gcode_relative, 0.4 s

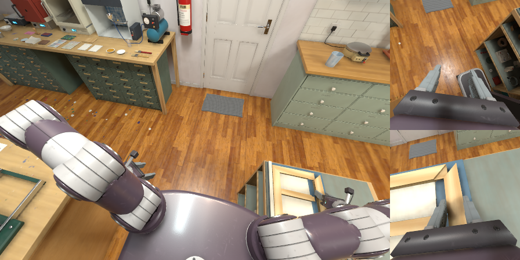R 377 -603 47, 64 -1 -76, -1 -100 1, 40. L 234 305 213, 50 -28 -82, -50 -87 -1, 66. Base. Camera 12 16 930, 57 14 -81, 23 -97 0

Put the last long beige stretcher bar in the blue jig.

T1 G91 G1 X0.2 Y3.2 Z-0.1 A0.0 B0.0 C0.0 S29.5
